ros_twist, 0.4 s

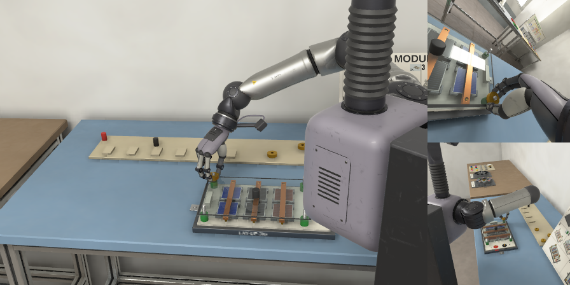R 489 -52 55, 0 4 -100, -4 100 4, 19, tips 13 23 104, 20 56 105, 5 54 105, -9 36 47. Base. Camera -361 642 694, 69 -57 -45, -65 -75 -5

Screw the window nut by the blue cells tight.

twist: {linear: {x: -0.002, y: 0.001, z: 0.001}, angular: {x: 0.00, y: 0.01, z: 0.32}}
gripper: {position: 0.021}
thumb: {thumb_x: -0.015, thumb_y: -0.046, thumb_z: 0.013}
index: {index_x: 0.005, index_y: 0.030, index_z: 0.009}
middle: {middle_x: 0.000, middle_y: 0.018, middle_z: 0.005}
ring: {ring_x: 0.000, ring_y: 0.000, ring_z: 0.000}
cmd_vel: {linear: {x: 0.000, y: 0.000}, angular: {z: 0.000}}
